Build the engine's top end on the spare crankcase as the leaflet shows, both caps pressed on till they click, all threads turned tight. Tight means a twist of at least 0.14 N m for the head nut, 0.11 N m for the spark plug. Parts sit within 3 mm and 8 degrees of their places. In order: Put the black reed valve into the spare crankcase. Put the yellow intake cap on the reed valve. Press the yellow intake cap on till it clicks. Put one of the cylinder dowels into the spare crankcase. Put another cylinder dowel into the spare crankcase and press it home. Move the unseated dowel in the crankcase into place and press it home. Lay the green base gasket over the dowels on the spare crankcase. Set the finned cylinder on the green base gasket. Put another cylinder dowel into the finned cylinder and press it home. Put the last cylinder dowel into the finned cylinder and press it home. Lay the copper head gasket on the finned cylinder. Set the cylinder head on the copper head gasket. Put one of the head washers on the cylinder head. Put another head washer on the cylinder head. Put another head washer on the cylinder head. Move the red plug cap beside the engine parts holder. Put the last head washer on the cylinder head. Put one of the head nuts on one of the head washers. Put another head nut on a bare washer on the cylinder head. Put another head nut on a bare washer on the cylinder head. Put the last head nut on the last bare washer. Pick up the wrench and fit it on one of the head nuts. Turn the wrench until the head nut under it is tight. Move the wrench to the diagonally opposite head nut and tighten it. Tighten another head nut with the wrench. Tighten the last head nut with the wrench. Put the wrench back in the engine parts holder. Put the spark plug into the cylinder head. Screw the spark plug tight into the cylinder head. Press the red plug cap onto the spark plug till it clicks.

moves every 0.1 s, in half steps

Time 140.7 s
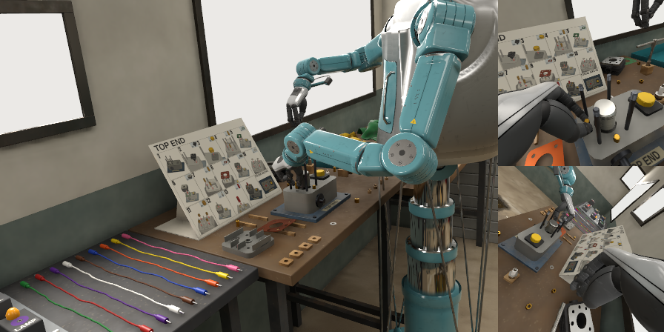C515 R537570633500600500432500427000t515551615i522547624m506545622e616520685 L524598554532586539578500438000t516464624i517445625m507455563e577563467

Rt501509493i498491496m498492495
Rt499503496i500493498m498496498
Rt498497499i501497499m497500501
Rt496491502i500503501m498504503 L500500500
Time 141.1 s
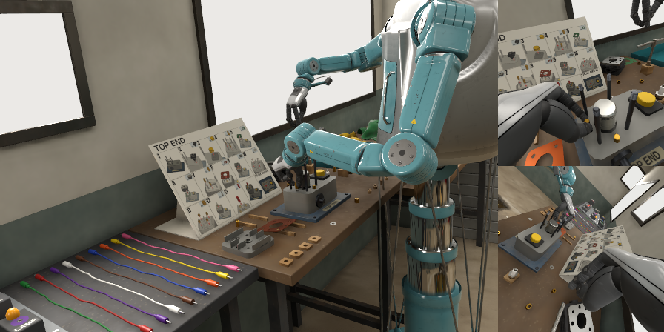C515 R537570633500600500432500427000t514548615i525546624m504543622e616520685 L524598554531586539578500438000t516464624i517445625m507455563e577563467

Rt497484504i501506502m501508505 L503504499501498503500
Rt497484504i502507502 L503506497503498503500
hold
Rt499498502i500501500m501500500 L500502500
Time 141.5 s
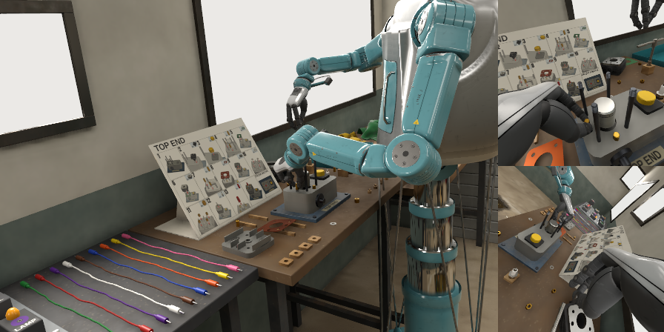C515 R537570633500600500432500427002t512533618i525550625m505551626e616520685 L524599554530586541579502439000t516464624i517445625m507455563e579563467

Rt503523492i497490496m500488492
Rt507540480i494482490m498480485
Rt507539476i494482490m496480485
Rt506531481i496488493m495483488 L500502500
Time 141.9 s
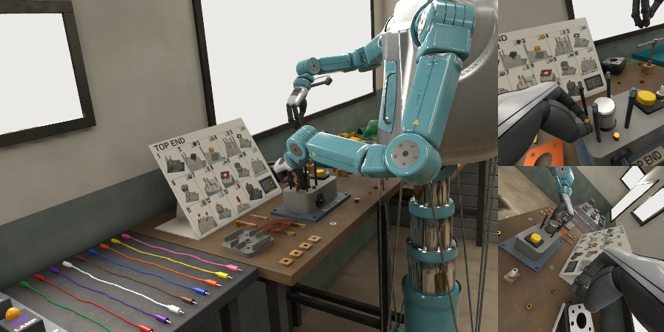C515 R537570633500600500432500427000t512545617i521542622m507549625e616520685 L524599554530586541579502439000t516464624i517445625m507455563e579563467

Rt506523485i499491495m495485490 L500504500
Rt505517490i501495498m496488493 L500508500
Rt504510493i503498499m496491495 L500508500
Rt503503497i503501500m496495498
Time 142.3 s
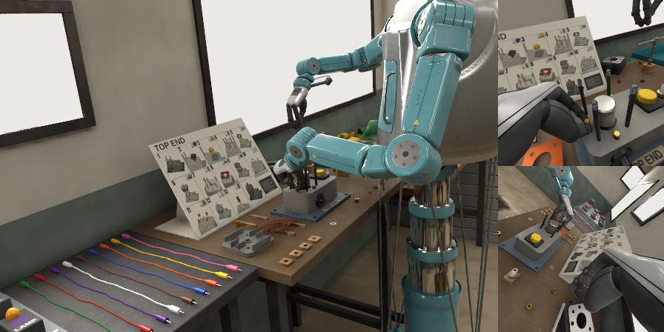C515 R537570633500600500432500427000t512544617i523542623m504549625e616520685 L524600554530586541579502439000t516464624i517445625m507455563e579563467

Rt501496500i502506502m497498500
Rt501489503i504510504m503503502
Rt501489503i504510504
Rm501502501
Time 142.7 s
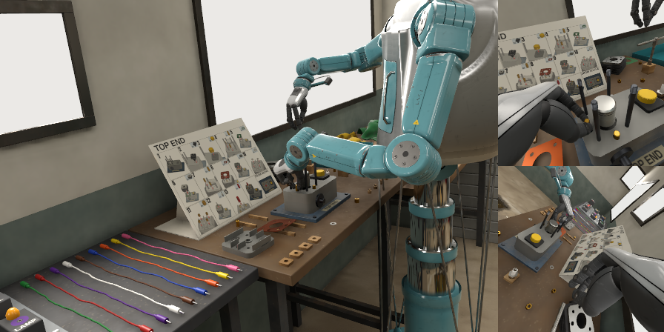C515 R537570633500600500432500427002t513534619i527550626m505551626e616520685 L524600554530586541579502439000t516464624i517445625m507455563e579563467

Rt502513496i498495498m500492496 Lt501494498i501505498
Rt505534484i494483492m498482488 Lt500499500i500501500
Rt508543474i491477487m498478483 Lt500501500i500499500
Rt506534478m497482485 Lt500502500i500499500
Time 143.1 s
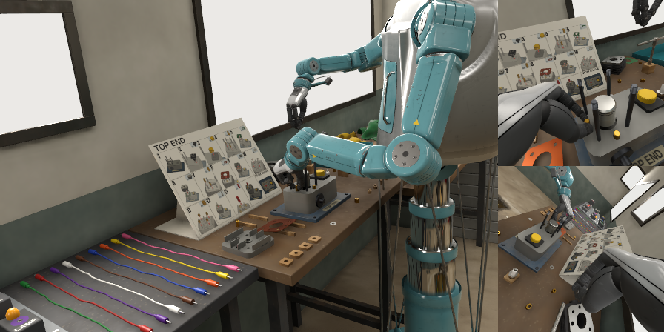C515 R537570633500600500432500427000t514543618i519547624m506546623e616520685 L524600554530586541579502439001t516466624i517443625m507455563e579563467

Rt505528483i501483491m497486490 Lt500502500i500498500
Rt504521487i500488494m497489493 Lt500503500i500498500
Rt502514491i501493497m498492495 Li499497500
Rt501508495i504495499m497496498 L502500501t500501500i499496500m500500502
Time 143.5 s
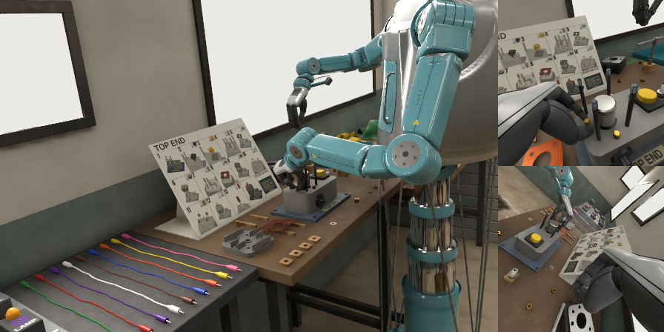C515 R537570633500600500432500427000t515543617i522547624m508547623e616520685 L524600554530586541579502439006t516469624i516441625m507455563e579563467

Rt500501498i506500500m497499500 Lt500501500i499496500m500502506
Rt498493501i501505502m497503502 L500500500m500501504
Rt498488503i501508502m500505503 Lm500501507
Ri500505502
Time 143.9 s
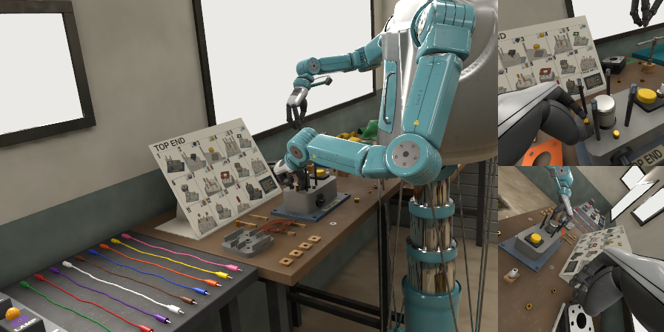C515 R537570633500600500432500427001t513535619i526551626m504550626e616520685 L524600554530586541579502439007t516469624i516437625m507457570e579563467

Rt501509498i497493498m500495497 Lm499500505
Rt505531486i495484492m499484489
Rt508543474i492476486m498477483 Lm500500502
Rt506533479i497481488m498482487
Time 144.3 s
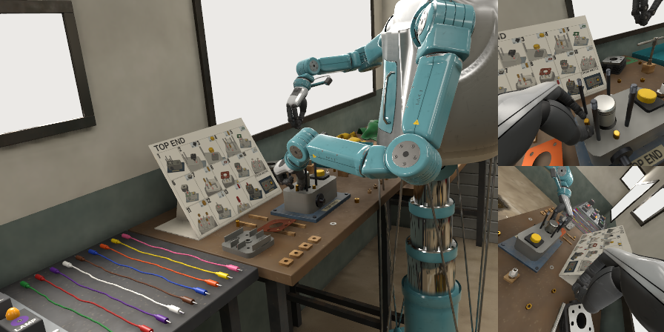C515 R537570633500600500432500427000t514543618i519546624m506546623e616520685 L524600554530586541579502439007t516469624i516437625m506457574e579563467

Rt505527483i501484491m497486490 L500486500m500500501
Rt503520488i499489495m497490494 L500468500t499503500i499497500
Rt502514492i500494498m498493497 L498466490497500503500t499509500i499492500
Rt501507495i502496499m497497498 L495478476494502504500t500514500i500487500
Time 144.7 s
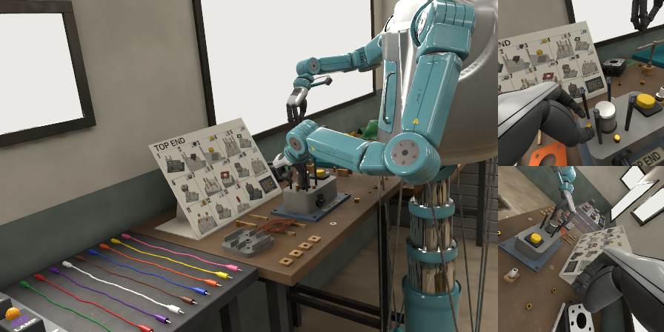C515 R537570633500600500432500427000t514544617i522548625m504546623e616520685 L524595552529587539579502438015t515474624i515432625m506457574e578562466

Rt500499499i504499500m498500501 L492488455490500509500t500517500i500483500
Rt499491502i502504501m502504503 L488494438484500512500t500514500i500486500
Rt498487504i502506502m502506504 L486498437480500515500
Rt498490503m501504502 L484498451478500514500
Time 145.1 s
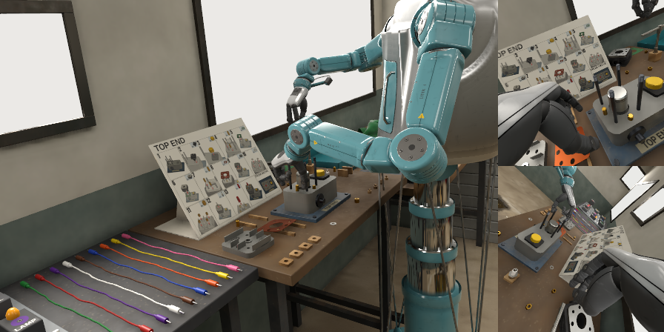C515 R537570632500600500432500427001t513535619i526552626m505550626e616520685 L521594540520594529579502438038t515490624i515416625m506457574e578559459

Rt501509497i498495498m500495496 L488498482478500514500
Rt505532486i494482492m498484489 L490498513478500514500
Rt508543474i492476486m498478483 L493496550478500514500
Rt506534479m497482487 L494496578477500516500
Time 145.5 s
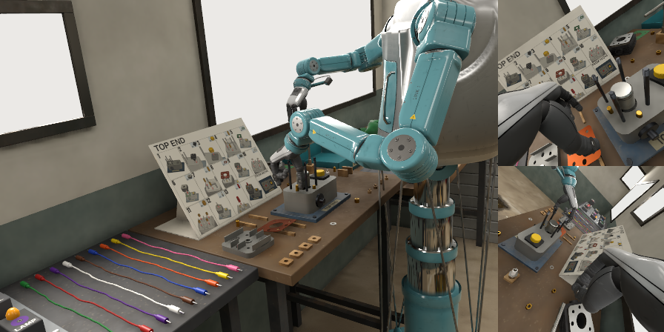C515 R537570632500600500432500427000t514543618i520547624m507547623e616520685 L519594545510599514578500438039t515491624i515416625m506457574e575559463

Rt505528483i500484491m496486490 L496498588478500514500
Rt503521487i499489494m497489493 L496498583481500513500
Rt502514491i500493497m498492495 L497502562486500511500
Rt501507495i502496499m496496498 L498508539491500509500
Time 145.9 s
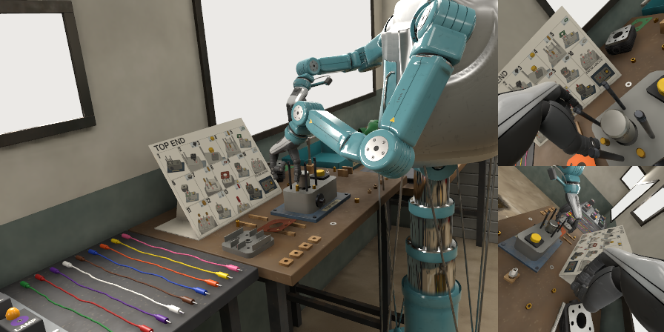C515 R537570633500600500432500427000t515543617i523547624m508547623e616520685 L517594559501600501579500438039t515491624i515416625m506457574e569562480

Rt500500499i503500501m496499501 L499510517
Rt499492501i501505502m498503502
Rt498488503i501507502m501505503 L500500500500500500500
Rt499494502i500502500m501502501
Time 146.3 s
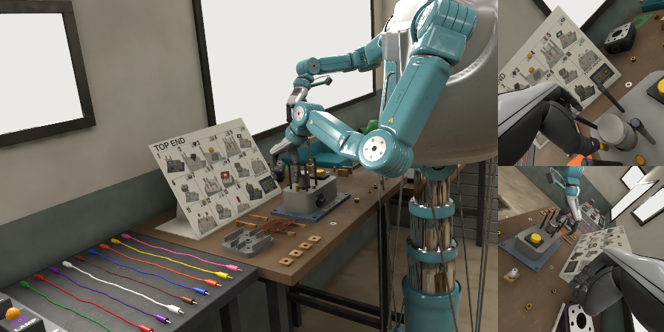C515 R537570633500600500432500427000t513535619i525549625m505551626e616520685 L517595561500600500579500438039t515491624i515416625m506457574e569563482

Rt503518494i497491496m500490494
Rt507538480i494482489m498480486 L502504501
Rt507539476i494482489m499480485 L502510501
Rt506529482i495486491m500486490 L502516501
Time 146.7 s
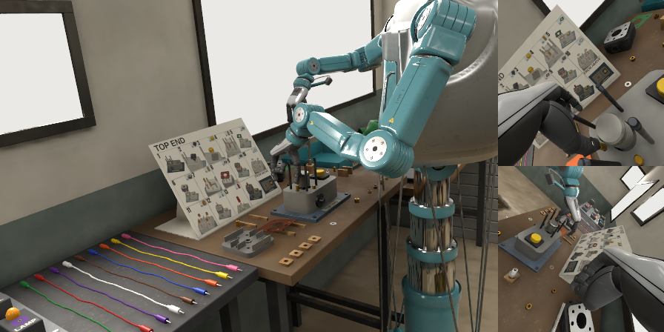C515 R537570633500600500432500427000t515547617i523547624m506545622e616520685 L518596561500600500579500438039t515491624i515416625m506457574e569563482

Rt503521486i497487493m498488492 L499516502
Rt501514490i498490495m498492495 L497512503
Rt500508494i500493498m498495498
Rt498502497i501497499m497499500 L497506501t501496501
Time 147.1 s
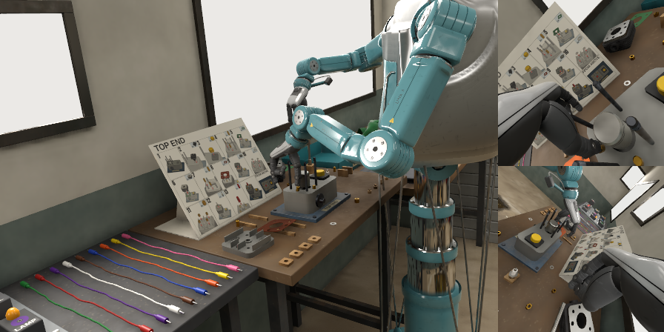C515 R538570633500600500432500427000t516546616i526546624m504544622e616520685 L517597561500600500579500438043t515494624i515416625m506457574e570563483

Rt497494501i499504502m498503502 Lt501495501
Rt498487504i501507502m501507504 Lt501494501
Rt498487504m501507504 Lt501493500
Rt498490503 L499508502t501493500
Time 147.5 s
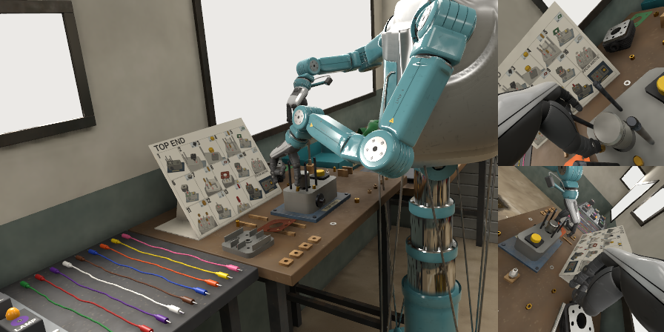C515 R538570633500600500432500427001t513534620i525550626m504550626e616520685 L517597561500600500579500438041t515493624i515416625m506457574e570563483

Rt501511496i499496498m500494496 L497510501t501493500
Rt505532485i495485493m499484489 L497514501t501494500
Rt508543473i493479487m498478483 L497516501
Rt507535478m498482487 Lt501494500
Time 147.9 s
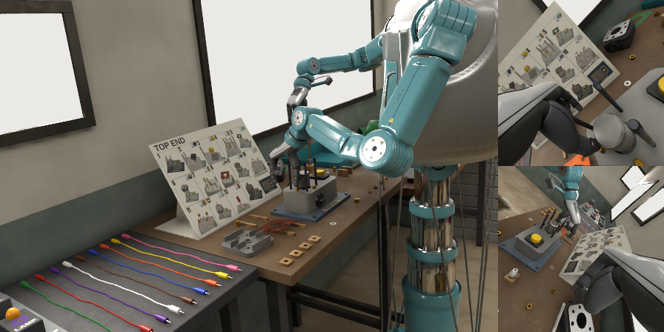C515 R538570633499600500432500427000t512542617i518545624m506546623e616520685 L517598562500600500578500438040t515492624i515416625m506457574e569563483

Rt506529483i501486492m497486491 L498514499
Rt504521487i500491495m497489493 Lt502494500
Rt503514491i501495498m498491495
Rt502507495i504498500m497495497
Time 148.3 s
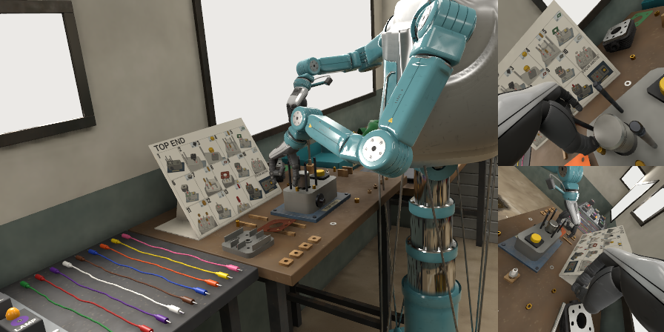C515 R538570633500600500432500427000t513543617i521546624m508548624e616520685 L517598562500600500578500438037t515489624i515416625m506457574e569563484

Rt501500499i506502501m496499500
Rt499493502i503506503m497502502 L502514496t501498501
Rt499489503i502508503m500505503 L502520495
Rt499494502i500503501m501502501 L502524495t501499501
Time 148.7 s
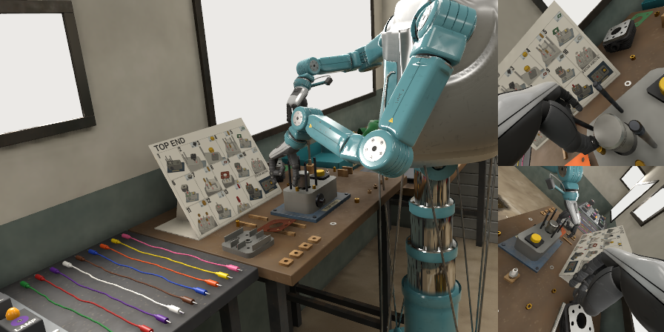C515 R538570633499600500432500427000t513537618i526551626m504550626e616520685 L517598562500600500578500438037t515488624i515416625m506457574e569563484

Rt503518493i496489496m500490494
Rt506538480i493478489m498480486 Lt501500500
Rt507539476i492479487m499480484 Lt501501500
Rt505526484i495485491m500486490
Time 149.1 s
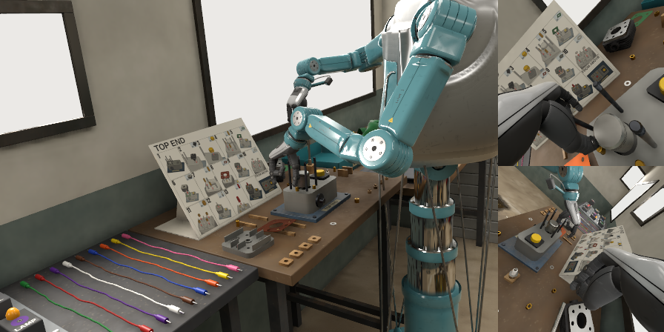C515 R538570633499600500432500427000t515550615i523547624m506545622e616520685 L517598562501600500578499438037t515488624i515416625m506457574e569563484

Rt502517489i497486493m498488492 Lt500501500
Rt501510493i498490496m498492495 L503528493t500502501
Rt499504496i500492498m498495498 L505532489
Rt497498499i500496499m497499501 L505534489t500502501
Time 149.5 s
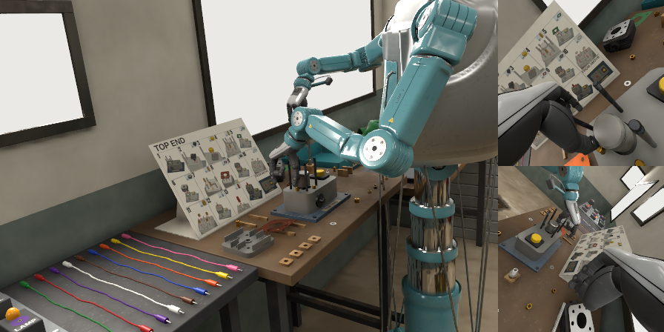C515 R538570633499600500432500427000t516548615i526546624m505544622e616520685 L517598562501600500578499438036t516488624i515416625m506457574e569563484

Rt496491502i499502501m498503503 Lt500503501
Rt497485504i501507502m501507504 Lt500504501
Rt497485504 Lt500505501
Lt500505500
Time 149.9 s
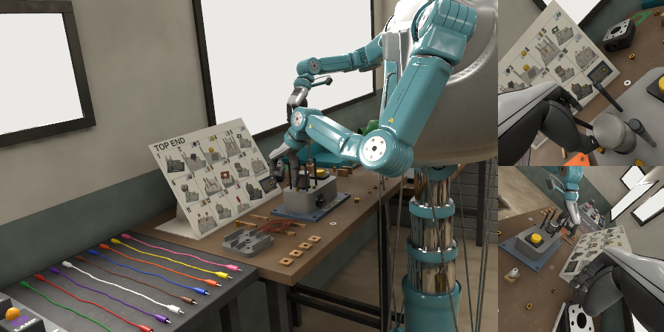C515 R538570633499600500432500427000t513535618i525549625m505550626e616520685 L517598562501600500578499438037t516488625i515416625m506457574e569563484

Rt500509497i499496499m500495497 L505532489t500506500
Rt505532486i495486493m499484489 L507534488
Rt508543475i493479488m498478483 L508536486t499507500
Rt507534479m498481486
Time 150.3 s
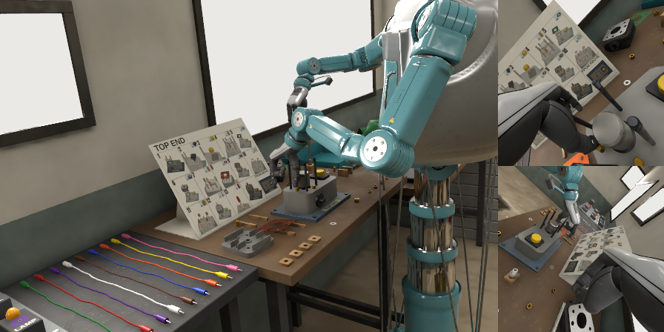C515 R538570633499600500432500427000t511544617i519545623m507548624e616520685 L517599561501600500578500438035t516487624i515416625m506457574e570563483

Rt506527483i501485492m497484488 Lt499509501
Rt505520488i500490495m497486491 Lt498510501
Rt503514492i501495498m497489494 Lt498511501
Rt503507496i504498500m497493497 L505534489t498512501
